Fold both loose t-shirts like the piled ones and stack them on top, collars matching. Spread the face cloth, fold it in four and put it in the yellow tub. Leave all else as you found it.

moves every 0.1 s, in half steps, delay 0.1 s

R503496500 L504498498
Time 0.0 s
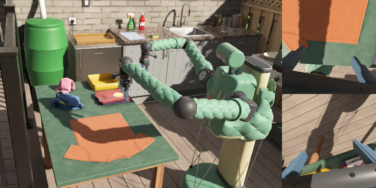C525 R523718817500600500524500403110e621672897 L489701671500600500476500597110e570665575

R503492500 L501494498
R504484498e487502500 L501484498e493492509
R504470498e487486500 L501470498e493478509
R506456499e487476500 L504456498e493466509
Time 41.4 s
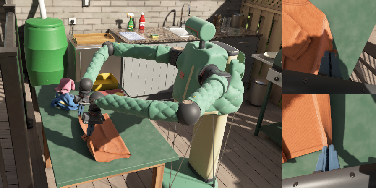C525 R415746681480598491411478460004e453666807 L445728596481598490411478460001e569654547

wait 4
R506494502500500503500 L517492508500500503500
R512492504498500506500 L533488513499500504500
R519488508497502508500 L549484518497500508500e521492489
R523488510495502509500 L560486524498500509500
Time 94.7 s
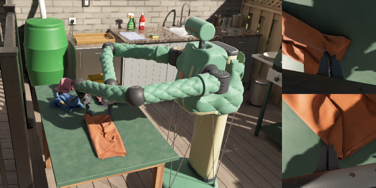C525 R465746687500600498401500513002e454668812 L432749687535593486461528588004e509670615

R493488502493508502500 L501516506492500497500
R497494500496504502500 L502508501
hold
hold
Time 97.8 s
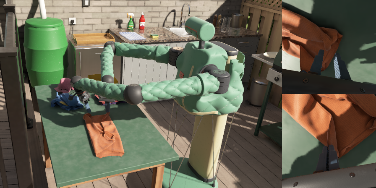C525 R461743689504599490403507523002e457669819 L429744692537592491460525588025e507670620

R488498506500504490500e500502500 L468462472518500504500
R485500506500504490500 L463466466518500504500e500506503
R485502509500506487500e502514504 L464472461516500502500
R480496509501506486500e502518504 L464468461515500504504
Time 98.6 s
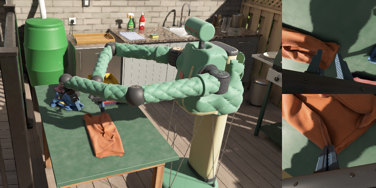C525 R452745693524597490408525529002e458671822 L415733677532594510459504591032e510669613

R472526513498506483500 L492494465506500502500
R476528511497506488500 L499494476
R481524508496504492500 L503496487
R488518506497504495500 L503496492
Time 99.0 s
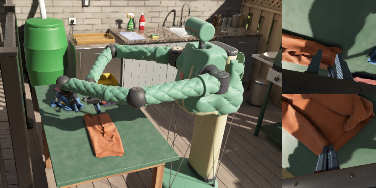C525 R446751696533594488412535532002e459675823 L413733670531594514459500591032e511670609

R495508503 L504496495
R500502500
hold
hold
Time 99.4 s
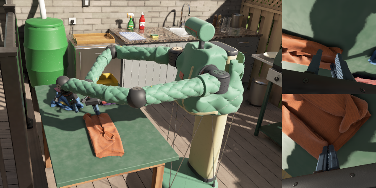C525 R444753696535593486413537533002e459677824 L413732670531594514459500591032e511670609

hold
hold
R499496502501500498524
R496494502
R497494500
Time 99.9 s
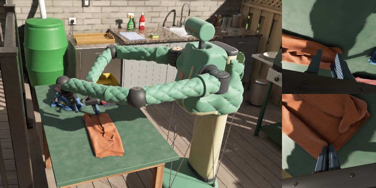C525 R444753697535593487413538533014e459677824 L413733670531594514459500591032e511670609

R500496500
hold
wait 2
R493480505499504507500
R487462510498512516503
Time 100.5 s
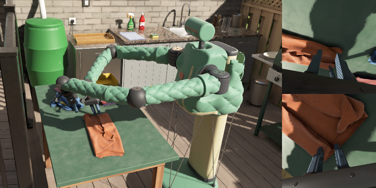C525 R443753697535593487414538533026e459677824 L413733670531594514459500591032e511670609

R491450511497522520500
R504454508497530520505
R517462508498534522500
R525466507498536522500e511480524
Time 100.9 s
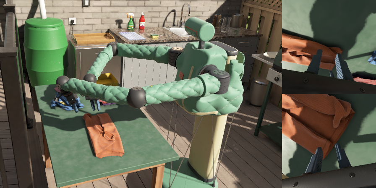C525 R442745699521596481415528544031e461673830 L413732670531594514459500591032e511670609

R531470506498536522500e511484524
R533476506498536519504e509486520
R535482507499536520500
R532486508499536520500
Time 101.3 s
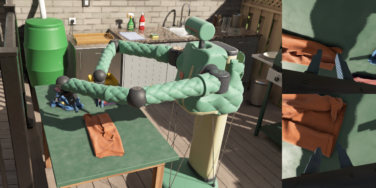C525 R447740701501597477426517565035e464668837 L413733670531594514459500591032e511670609

R532492505502534520500
R533492503504534518504
R533492500504534518500
R529494502505530517500
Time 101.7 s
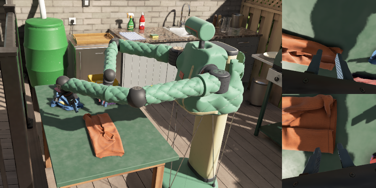C525 R453738702482596479443507582039e465667838 L413732670531594514459500591032e511670609

R524496501504524514500
R517496501503516510500
R510496500
hold
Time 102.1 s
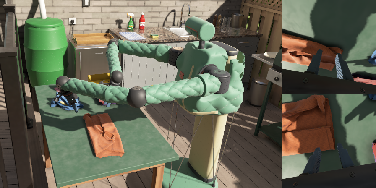C525 R458737703470594485457500591039e463667834 L413733670531594514459500591032e511670609

hold
hold
L513486474500500500503
L523476449
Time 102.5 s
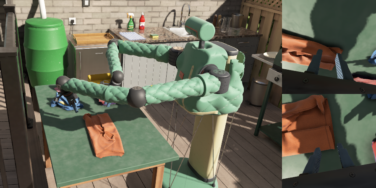C525 R458737703469594486458500591039e463668834 L413732670531594514459500591032e511670609

L532466421
L540464411
Re500508497 L543462401e535484436
R503498500e498500499 L543466404500500500503
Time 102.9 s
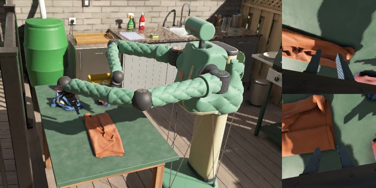C525 R458737702469594486458500591039e463667834 L419726653531594514459500591035e518667596

R502498501500502500500 L541470403
L543476401
L544482400
L545486398
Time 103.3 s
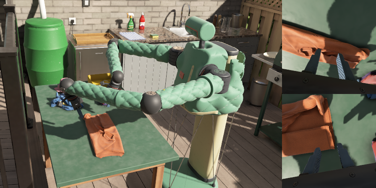C525 R458737703469594486459500591039e463667834 L428721634531594514459500591038e528663581

L544492400
L544494400
L544496402e539504460
L547498399e542498459
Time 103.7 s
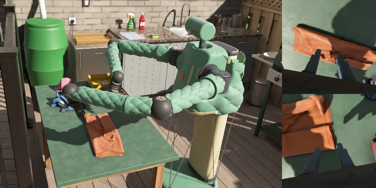C525 R458737703469594486459500591039e463667834 L437720613531594514459500591038e540662568

L547496399
L547496399
L544498405
L539498416
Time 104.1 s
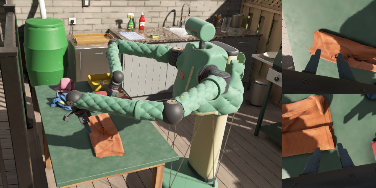C525 R458737703469594486459500591039e463667834 L446720593531594514459500591038e552661558

L532498434
R503498500 L523498455
L514498476
hold
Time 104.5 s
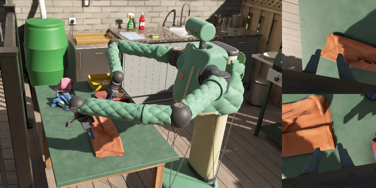C525 R458737703469594486459500591039e463667835 L452720580531594514459500591038e560661552

hold
hold
hold
R483498492502500494496 L506512512498498506497
R463500486506500489488 L510528526496498512490
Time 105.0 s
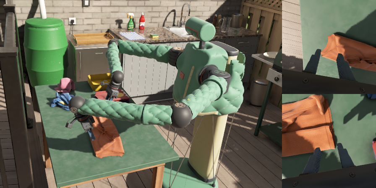C525 R458738702469594486459500591039e463667834 L452720580531594514459500591038e561661551

R446504481508500483500e481494462 L514548537492500517500
R441510478509500479492 L516558541491500521493e512522492
R443514478510500477500 L516564541491500524500
R451520482510500477496 L514562534491500524497
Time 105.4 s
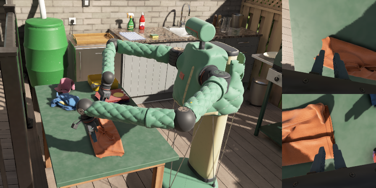C525 R447739698482598492459500591019e460666829 L454731588519598508459500591021e565665549

R463530486508500481500 L515572527492500519500
R470536486505500484500 L511570521492500517500
R479546488506500487500 L510568516494500513500
R485554490505500491500 L508558512496500512497
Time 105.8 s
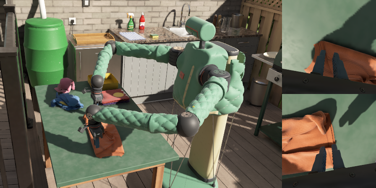C525 R439746695495600497459500591015e457668821 L456746593506600502459501591018e570670546

R492548494504500495500 L507546508498500509500
R497536498502500497500 L505534507498500506500
R500518500 L503516502
R502504501
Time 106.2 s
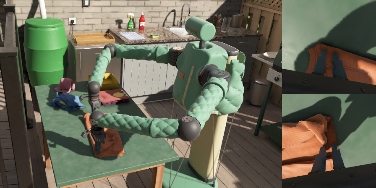C525 R437756694500600500459500591015e456673816 L457755594500600500459500591015e572675545

R503498500500500500500
R502496501500500500497
R502496501500500500496 L502498501
R502498501500500500509
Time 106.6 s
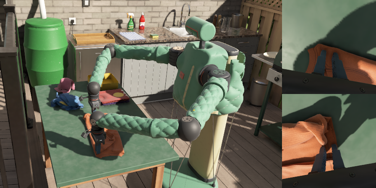C525 R437756694500600500459500591011e456674816 L457755594500600500459500591015e572675545

L502500501
R503500500
R503500500 L503500500
R502502501 L503500500
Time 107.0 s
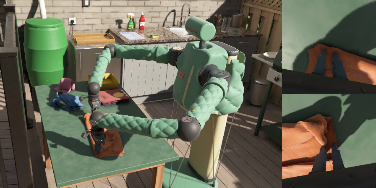C525 R437757694500600500459500591014e456674816 L457756594500600500459500591015e572675545

R502502501 L502502501
hold
R502502501 L502500501
L504500498
L509500495
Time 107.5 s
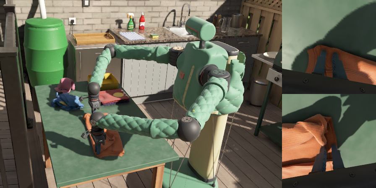C525 R437757694500600500459500591014e456674816 L457756594500600500459500591015e572676546

L513500493
R502500501 L516500490
L516500490
L517500491
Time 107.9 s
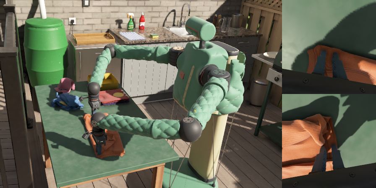C525 R437757694500600500459500591014e456674816 L459756593500600500459500591015e574676545

L517500491
L516500490
L516500490
R502502501 L516500490
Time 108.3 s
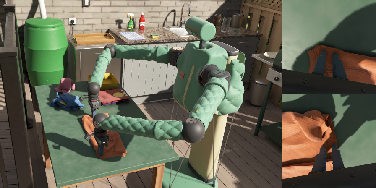C525 R437757694500600500459500591014e456674816 L462756591500600500459500591015e576676543

L517500491
R502500501 L517500491
L516500490
L516500490
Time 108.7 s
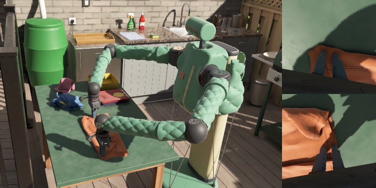C525 R437757694500600500459500591014e456674816 L464756589500600500459500591015e580675542

L516500490
R502502501 L517500488
L515500491
L509500495
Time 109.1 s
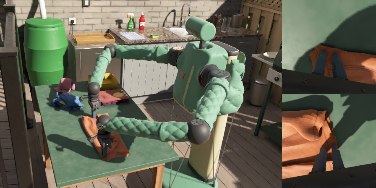C525 R437757694500600500459500591014e456674816 L467756587500600500459500591016e582675540

hold
L503500500
hold
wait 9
R502480501 L502478501
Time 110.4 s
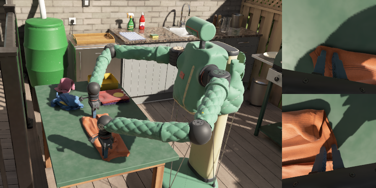C525 R437757694500600500459500591014e456674816 L468757587500600500459500591016e583675540

R500456500 L500454503498500499505
R497440495 L495428506501500496500
R493438489498500499500 L489416511504500488511
R485448480 L478420518508500483500
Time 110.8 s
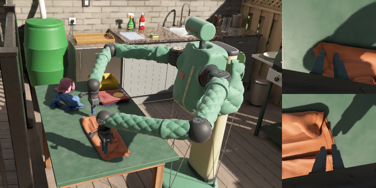C525 R436749693500600500459500591014e456671816 L467747587502600501459500591027e583672540

R477462474 L469432524506500482503
R477478471 L469450524507500485500
R481486475 L474462520504500488500
R493492487 L489480511
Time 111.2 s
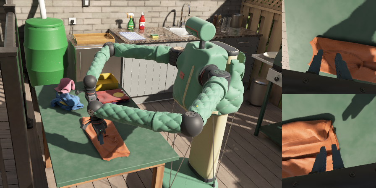C525 R432743687501600500459500591014e454669812 L461735591514599506459500591029e574668544

hold
L504496501500500500500
hold
L502498501
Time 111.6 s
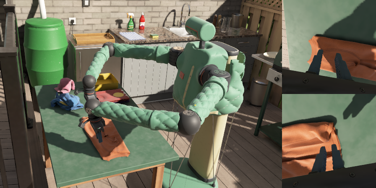C525 R431742686501600500459500591014e454668810 L460733592516599507459500591029e571667545

hold
R500500503 L500500503
L500500503
hold
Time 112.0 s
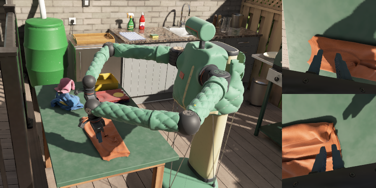C525 R431742687501600500459500591014e454669810 L460733592516599507459500591029e571667546

hold
hold
R491498475500500500520
R483502448502500501540e484506434
R481510431500500503540e482510417
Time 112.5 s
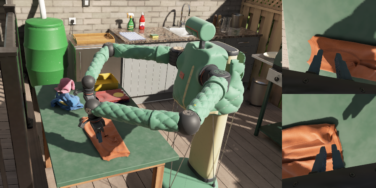C525 R430742683501600500459501591014e454669809 L460733593516599506459501591029e570667546

R481518431500500503540e485514419
R488530447499500502524e489526433
R496540466e493530448 Le484504510
R500546484
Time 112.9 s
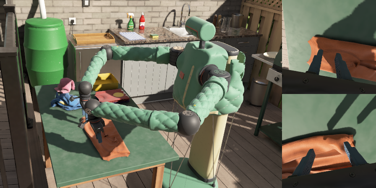C525 R426748671500600500459500591070e451670795 L460734592516599507459500591029e570667546

R501540493
R500524500
R502508501
hold
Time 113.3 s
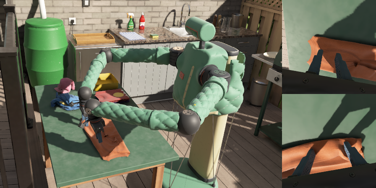C525 R426755669499600500459500591070e451674792 L460733592516599507459500591029e570666546

hold
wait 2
R500496503
R500494503
hold
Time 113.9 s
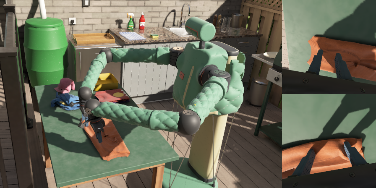C525 R426755669499600500459500591070e451674792 L460733592516599507459500591029e570666546

hold
hold
R513498510
R522498517
R525500523501502498500
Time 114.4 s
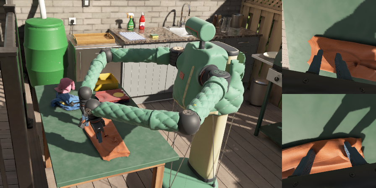C525 R427755670499600500459500591070e451674792 L460733592516599507459500591029e570666546

R525498523
R524498521
R524498521
R524498521
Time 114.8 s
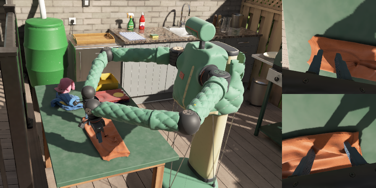C525 R432755674500600500460500591070e452674797 L460733592516599507459500591029e570666546

R527498521
R525498523
R522498520
R514498514
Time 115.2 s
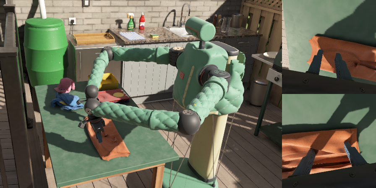C525 R437755678500600500459500591070e452675802 L460733592516599507459500591029e570666546

hold
hold
hold
R505478509498498506494e500492503
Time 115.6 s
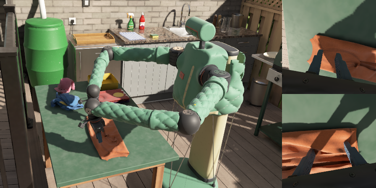C525 R438755680500600500460500591070e453675803 L460733592516599507459500591029e570666546

R511458519494498511490e504482521
R522446530492500517490e509478540
R531450538491500521489e513484551
R542456544490500523500e516486554
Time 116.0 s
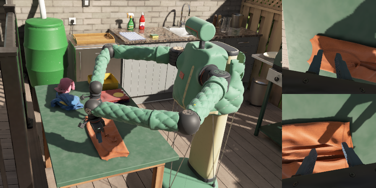C525 R440749683493600497459500591060e454671810 L460734592516599507459500591029e570666546

R550464547489500524483e519492556
R555472546490500523500e519492556
R555480543492500519480e518502545
R548488536494500513500e514504534
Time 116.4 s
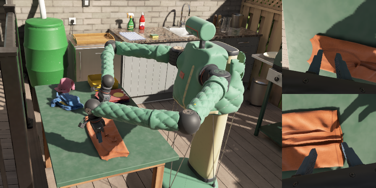C525 R450741692477597489459500591060e458667823 L460733593516599507459500591029e570666546

R537492527495500509500
R523498513498500506500
R509498505
R503498500
